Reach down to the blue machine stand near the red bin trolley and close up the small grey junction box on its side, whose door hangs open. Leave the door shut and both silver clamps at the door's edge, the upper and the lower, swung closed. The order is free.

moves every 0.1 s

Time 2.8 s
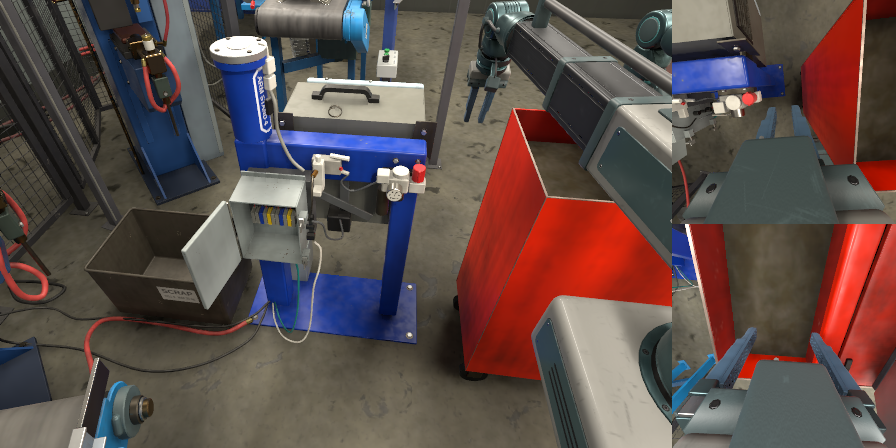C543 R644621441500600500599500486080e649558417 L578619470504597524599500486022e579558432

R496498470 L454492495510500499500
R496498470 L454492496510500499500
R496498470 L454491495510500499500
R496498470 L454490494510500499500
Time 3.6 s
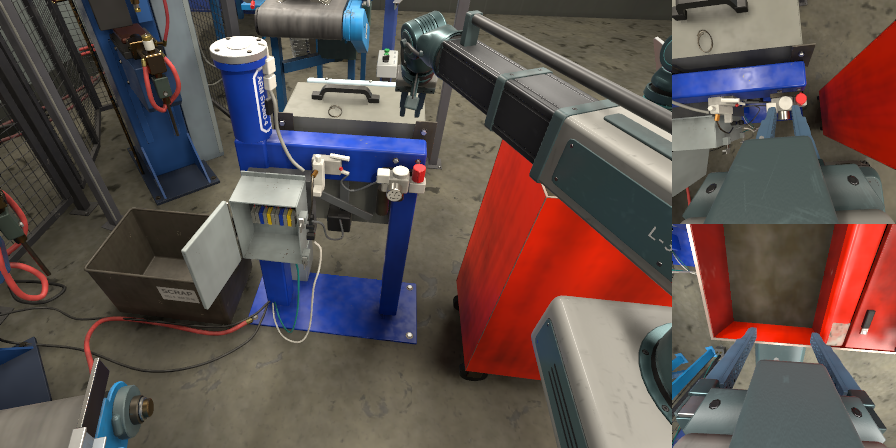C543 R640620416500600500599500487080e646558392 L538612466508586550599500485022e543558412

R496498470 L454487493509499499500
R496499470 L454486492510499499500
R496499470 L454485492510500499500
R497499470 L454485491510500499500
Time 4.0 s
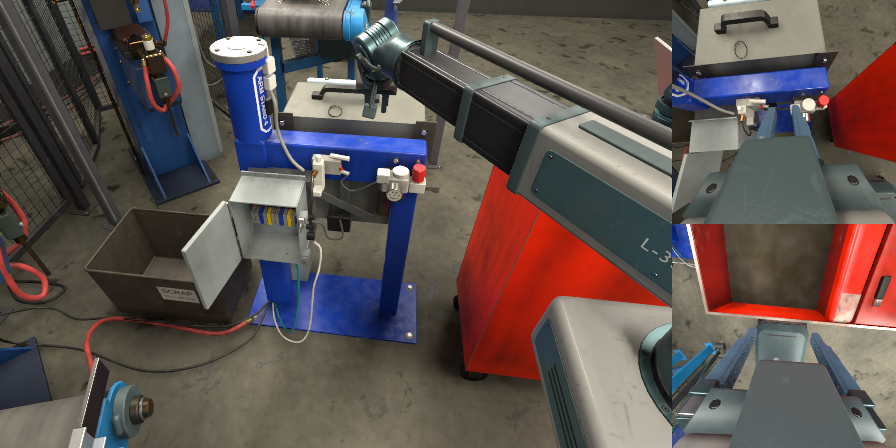C543 R639621403500600500599500487080e645558380 L518607464509578562599500486022e526558403

R497498470 L454484491510500499500
R496498469 L455484490509500499500
R496499469 L455483490509500498500
R497499471 L454483489510500499500
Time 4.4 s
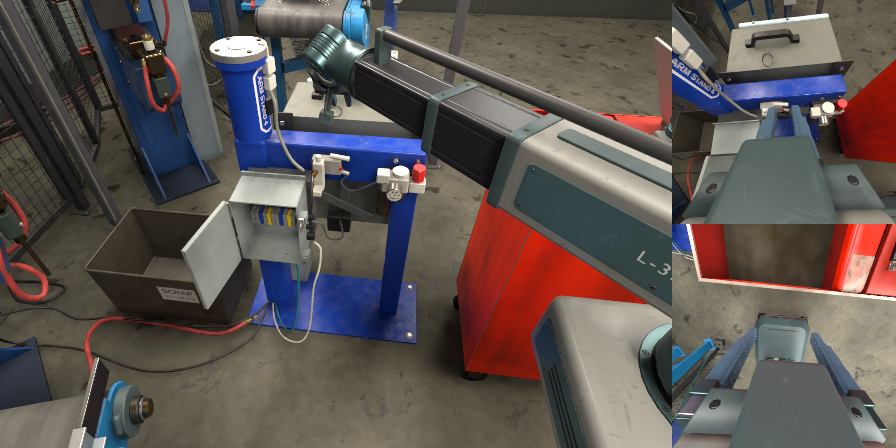C543 R637620390500600500599500486080e644558367 L498600460511568573599499486022e508558395

R497499473 L453482489510500499500
R497499480 L454481488510499499500
R499499487 L454481488510499499500
R500499494 L454481487510500499500
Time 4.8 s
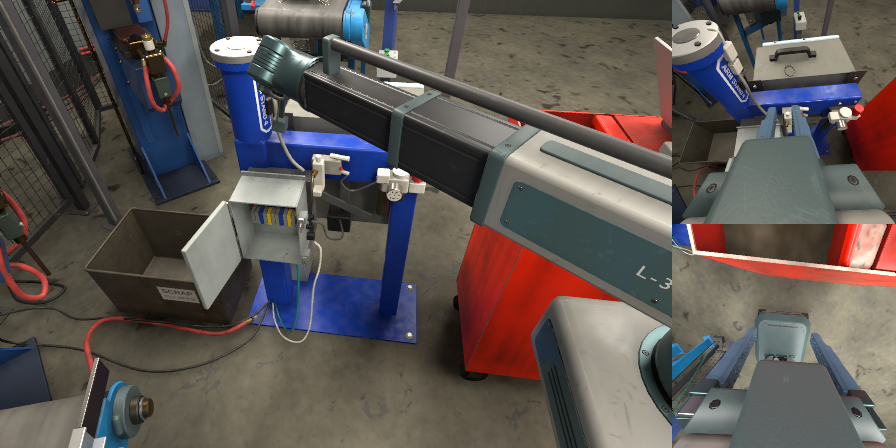C543 R636620383500600500599500487080e644558359 L477593455511557582599500486022e490558387

R500499497 L453480487510500499500
L453480486510500499500
R501499499 L454479485510500498500
L454478484510500498500
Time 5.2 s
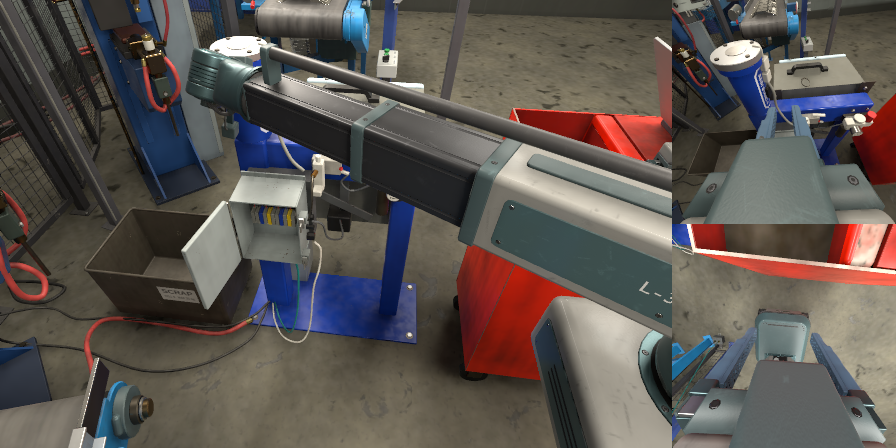C543 R636620383500600499599500487080e644558359 L457585449513544589599500486022e471558379

L453478484510499499500
L453478483510500499500
L453478482510500499500
L453477482510500499500
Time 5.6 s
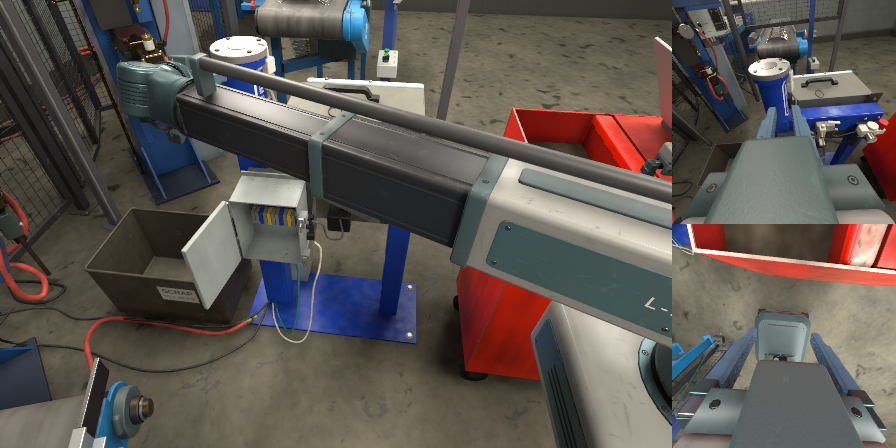C543 R636620383500600499599500487080e644558359 L436577442513530594599500486022e451558371

L454477481510500499500
L453477480510500498500
L453476480510500498500
L453476479510499499500
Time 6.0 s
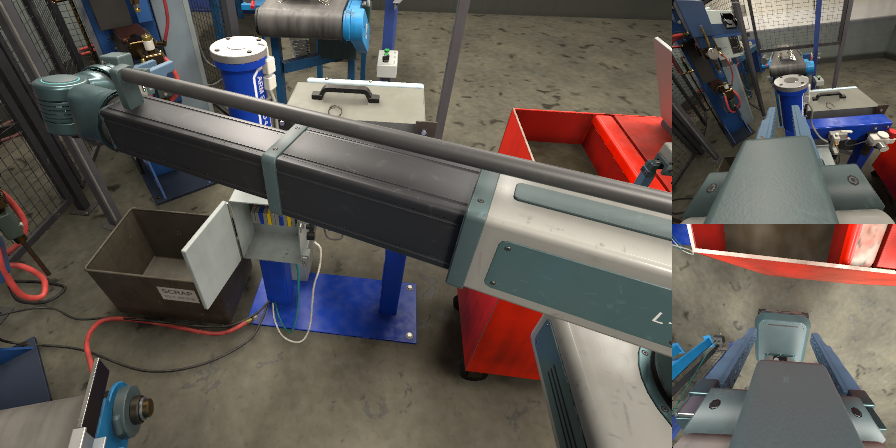C543 R636620383500600499599500487080e644558359 L415568434514516598599500486022e432558363

L453476478510499499500
L454477478510500499500
L457478479509500499500
L468482484507500499500
